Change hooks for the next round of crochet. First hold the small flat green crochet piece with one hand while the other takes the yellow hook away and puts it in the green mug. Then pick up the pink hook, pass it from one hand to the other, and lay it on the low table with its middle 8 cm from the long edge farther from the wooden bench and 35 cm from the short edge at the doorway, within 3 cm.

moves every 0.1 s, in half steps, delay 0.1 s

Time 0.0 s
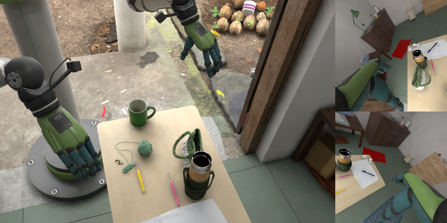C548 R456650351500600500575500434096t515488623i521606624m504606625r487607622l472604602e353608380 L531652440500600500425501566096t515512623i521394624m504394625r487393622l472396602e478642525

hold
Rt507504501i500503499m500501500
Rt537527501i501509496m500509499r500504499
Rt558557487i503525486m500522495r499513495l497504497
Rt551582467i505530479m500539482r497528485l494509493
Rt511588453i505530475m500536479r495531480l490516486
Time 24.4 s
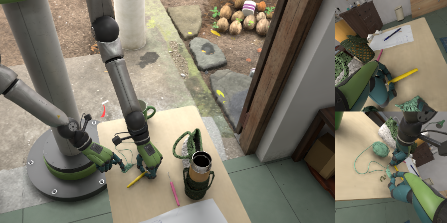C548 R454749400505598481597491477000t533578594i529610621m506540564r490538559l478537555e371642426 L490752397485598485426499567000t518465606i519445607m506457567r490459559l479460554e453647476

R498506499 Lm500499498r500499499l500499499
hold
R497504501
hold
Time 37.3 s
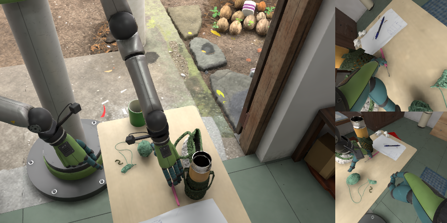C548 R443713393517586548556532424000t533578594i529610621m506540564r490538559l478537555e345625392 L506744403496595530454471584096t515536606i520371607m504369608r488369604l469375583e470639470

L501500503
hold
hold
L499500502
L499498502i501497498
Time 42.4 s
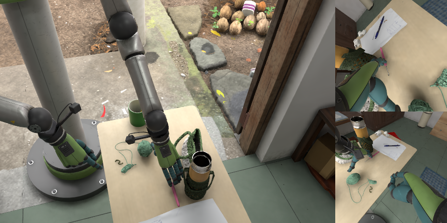C548 R443713393517586548556532424000t533578594i529610621m506540564r490538559l478537555e344625392 L506744404496595531454470584096t515536606i521369607m504370608r488369604l469375583e469639470

hold
hold
Li501500500
L500502500i501501500
hold
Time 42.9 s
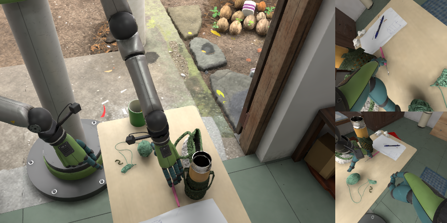C548 R443713393517586548556532424000t533578594i529610621m506540564r490538559l478537555e344625392 L506744403495595532454470584096t515536606i521369606m504370608r488369604l469375583e470639470

L499504502
hold
Li501501501
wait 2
L499500504
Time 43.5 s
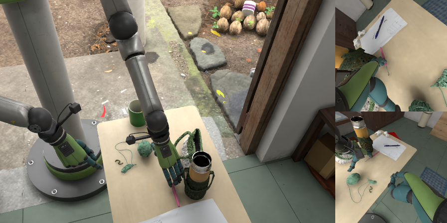C548 R443713393517586548556532424000t533578594i529610621m506540564r490538559l478537555e344625392 L506744403496595531454470584096t515536606i521370606m504370608r488369604l469375583e470638469

L497496503
L496494501i500502502
L496492499i499501501
L497496497i499500500
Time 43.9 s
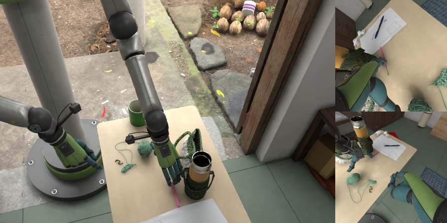C548 R443713393517586548556532424000t533578594i529610621m506540564r490538559l478537555e344625392 L505743403495595532454469584096t515536606i522371607m504370608r488369604l469375583e469639471

L496500499
hold
L498500499
hold
hold
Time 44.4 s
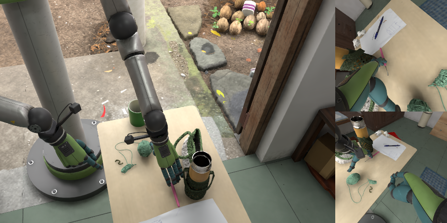C548 R443713393517586548556532424000t533578594i529610621m506540564r490538559l478537555e344625392 L505743403495595532454469583096t515536606i521370607m504370608r488369604l469375583e469639471

hold
L502502501498502499500
L504506499496502499500
L506508500496502499500
L504510499496502499500
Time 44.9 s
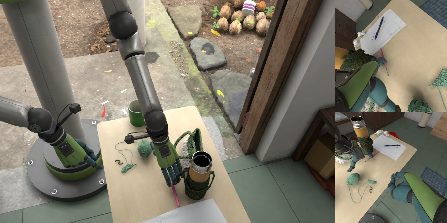C548 R443713393517586548556532424000t533578594i529610621m506540564r490538559l478537555e344625392 L505743403496595531455471584096t515536606i521370607m504370608r488369604l469375583e469639471

hold
Lm502497499
L497500501m503497499
Lm504497499
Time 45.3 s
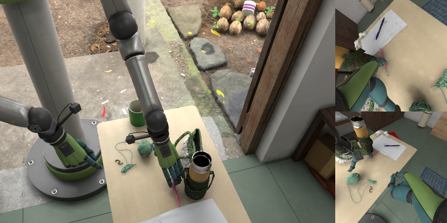C548 R443713393517586548556532424000t533578594i529610621m506540564r490538559l478537555e344625392 L506744403497596529455473585096t515536606i521370607m502371608r488369604l469375583e469639470

L500502500m502499500
hold
Li499500500
L500502500
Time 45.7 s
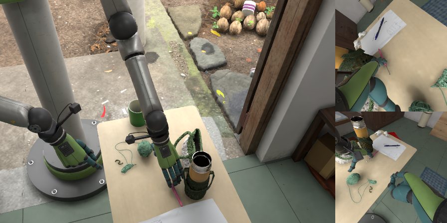C548 R443713393517586548556532424000t533578594i529610621m506540564r490538559l478537555e344625392 L506744403497596529455473585096t515536606i522371607m504369608r488369604l469375583e469639470

Lm500501500
hold
hold
hold
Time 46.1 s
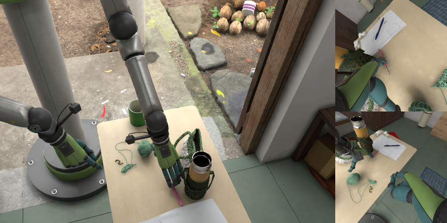C548 R443713393517586548556532424000t533578594i529610621m506540564r490538559l478537555e344625392 L506745403497596529455473585096t515536606i522371607m504369608r488369604l469375583e469639470

Li498499500
L499502502
L499504502i498499499m501501501
hold
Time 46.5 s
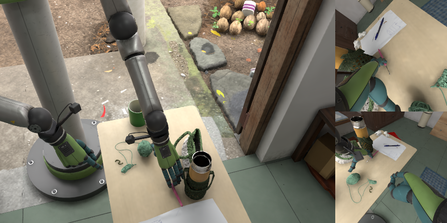C548 R443713393517586548556532424000t533578594i529610621m506540564r490538559l478537555e344625392 L506745403497596529456473585096t515536606i521370608m504369608r488369604l469375583e469639470

Li498500499
hold
hold
Lm502501501
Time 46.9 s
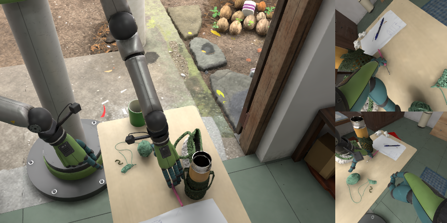C548 R443713393517586548556532424000t533578594i529610621m506540564r490538559l478537555e344625392 L506745403497596529456473585096t515536606i521370606m503370608r488369604l469375583e469639470

hold
L498500506504504501500
L496500511508508503500
L491498520511516504500
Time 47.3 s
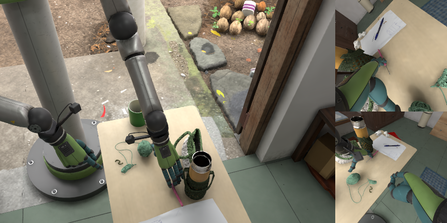C548 R443713393517586548556532424000t533578594i529610621m506540564r490538559l478537555e344625392 L506745403497596529457473586096t515536606i521370606m503369608r488369604l469375583e469639470

L489496528514524503500i498502501m503501500
L489500532514530503500i498502502
L490502528511532504500
L492506525508534503500i499503503
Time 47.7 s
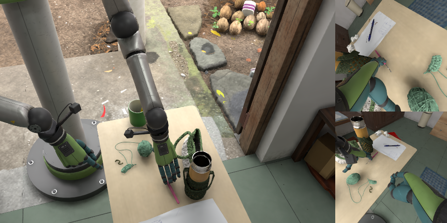C548 R443713393517586548556532424000t533578594i529610621m506540564r490538559l478537555e344625392 L504744408502593537471466589096t515536606i521368605m503369607r488369604l469375583e470641475

L491508520503536503500m505503502
L490508516498536506500i499503502m506504503
L495504515498536506500
L496504518499536504500m506503503
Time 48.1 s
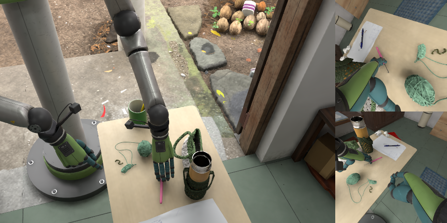C548 R443713393517586548556532424000t533578594i529610621m506540564r490538559l478537555e344625392 L503744412511593534498466594096t515536606i522372608m503369607r488369604l469375583e472643481

L494504517501536503500i498500499
L494504519502536501500i498499499
L491504520504536501500
L492504518504536501500i497499499
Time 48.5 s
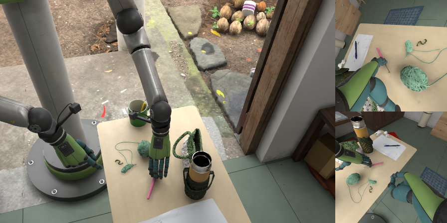C548 R443713393517586548556532424000t533578594i529610621m506540564r490538559l478537555e344625392 L503744414518594530520467592096t515536606i522372608m504370609r488369604l469375583e474643484

L492504518504536499500i497498498
L495504515504530499500
L494504513504524501500i496498498m506502501
L495504509504514501500
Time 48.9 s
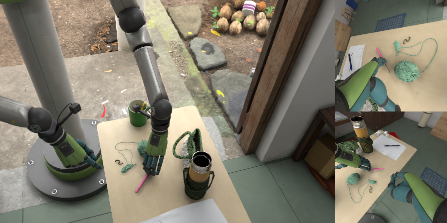C548 R443713393517586548556532424000t533578594i529610621m506540564r490538559l478537555e344625392 L502744417525593525542466584096t515536606i522371607m503370608r488369604l469375583e475643487

L498504506i496498498
hold
hold
Li499500500m501500500
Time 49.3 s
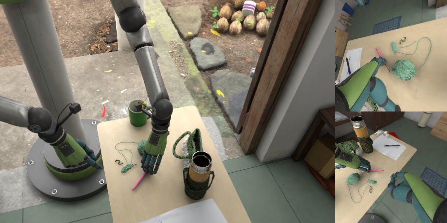C548 R443713393517586548556532424000t533578594i529610621m506540564r490538559l478537555e344625392 L501744417526593524547466581096t515536606i522371607m504369608r488369604l469375583e476643487

Lt500497503i498503504m500504502r500503502
Lt503491509i496511510m500541507r499524509l501510510
Lt500483513i496516513m502576489r500570500l504542522
Lt499481513i496517512m503576471r502582474l508576505
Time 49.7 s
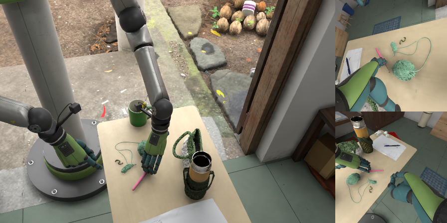C548 R443713393517586548556532424000t533578594i529610621m506540564r490538559l478537555e344625392 L501744417526593524547466581096t516533609i521373610m502378611r487376608l469377586e476643487

Lt501485509i497518510m502545463r503561456l508574470
Li497517508l506543456
L503508505503500497500t499496501i497516506l502511472
Li498515505m500502495l501500489
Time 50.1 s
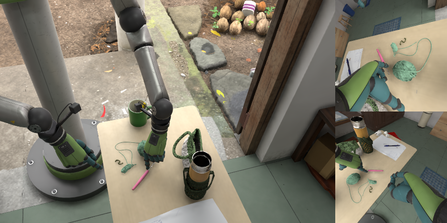C548 R443713393517586548556532424000t533578594i529610621m506540564r490538559l478537555e344625392 L501743417525594524548467581079t517514623i516385620m506455579r489459574l478461571e476643487

L504508508t498494501i499514505m500501497r500500495
L504502508505496497500t499489502i500512504
L503490505503492499500t500485501i501515503
L499486496497480501500t500486496i501516499l500500499
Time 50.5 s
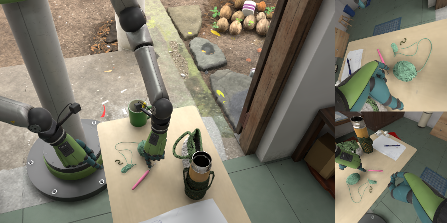C548 R443713393517586548556532424000t533578594i529610621m506540564r490538559l478537555e344625392 L501743417525594524547467582067t515508624i514396624m506456575r490460567l479461560e476643488

L495486484492466504500t500489492i500511495
L490494480489456507500t501488484i500510488
L491500478487450508500t501491486i501511484
L491506478485446508500t501489490i502510488
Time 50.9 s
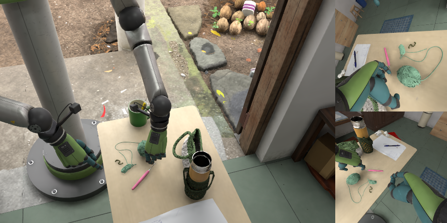C548 R443713393517586548556532424000t533578594i529610621m506540564r490538559l478537555e344625392 L500741415517596524528472592040t516490616i515415620m506456575r490460566l479461559e474645491

L489506477485446508500t501489496i502510494
L489506477485448508500t501490499i501510499
L489506477485448508500t500497500i500505500
L489506477485448508500i500505500
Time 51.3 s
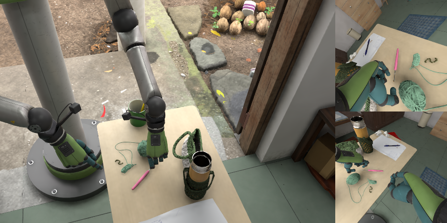C548 R443713393517586548556532424000t533578594i529610621m506540564r490538559l478537555e344625392 L497742409502599517490484598019t517477607i517429608m506456575r490460566l479461559e467647492

L488506479485448508500
L488506479485448508500t500500499
L488506479485448508500t500496500
L487508481485448508500t500499499i500502499
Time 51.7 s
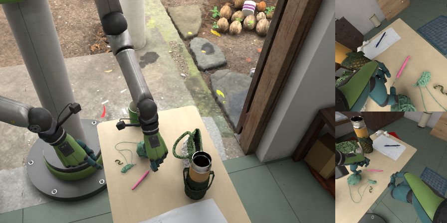C548 R443713393517586548556532424000t533578594i529610621m506540564r490538559l478537555e344625392 L494743404491600503453493588017t517477607i517433608m506456574r490460566l479461559e457650489

L487508481485448506500t500497499i501505498m500500497r500500498l500500498e443500470
L487512483487452506500t500501500i500501500m500500499r500500499l501500500e456496466
L491516484490462505500t501500500m500500501r500500501l500500501e470492463
L493518489493476502500t501499501e486490468
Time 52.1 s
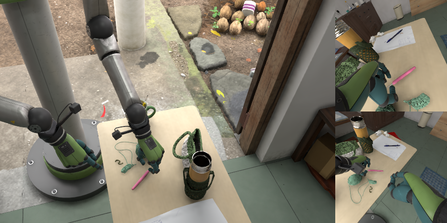C548 R443713393517586548556532424000t533578594i529610621m506540564r490538559l478537555e344625392 L492745399487598488424498565013t517474606i518436607m506457572r490460565l479461558e445650483

L496516494497490501500i500499500e501492477
L498512499500496500500e506496489
Le503498497
hold
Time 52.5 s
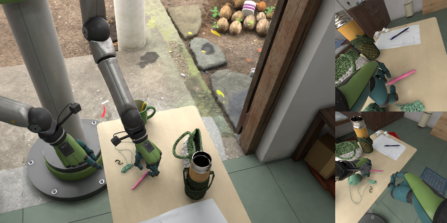C548 R443713393517586548556532424000t533578594i529610621m506540564r490538559l478537555e344625392 L491749398487598483417499556013t518473607i517434608m506457574r490460566l478461560e445648478

hold
hold
L502502501500502500500
L504506501500504500500
L506508502500504500500
